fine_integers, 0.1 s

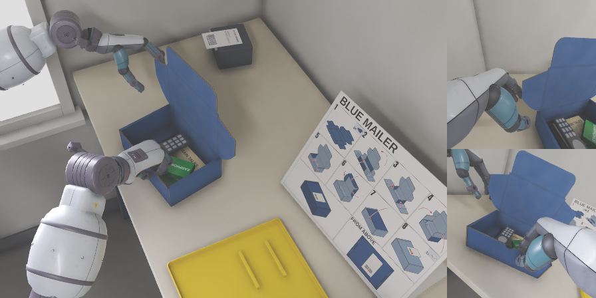R 625 -1 69, 20 18 -96, 98 0 21, 2, tips 22 47 153, 30 70 155, 6 69 155. L 771 226 137, 15 -58 -80, -98 -1 -18, 51, tips 22 -22 154, 30 -93 155, 6 -93 155. Base. Camera 290 -752 1141, 38 51 -77, 80 -60 0
62462,-54,6907,21712,22034,4278,161,2158,4720,15327,2957,6968,15460,601,6873,15475,77129,22586,13694,18746,-19742,7872,5059,2182,-2233,15366,2964,-9323,15451,582,-9340,15456,0,0,0

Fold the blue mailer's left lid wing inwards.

62461,-55,6558,21716,22037,4272,0,2157,5110,15280,2956,6905,15449,603,6775,15454,77119,22587,13689,18746,-19741,7871,5110,2177,-2224,15365,2950,-9350,15434,576,-9371,15463,-2,2,1
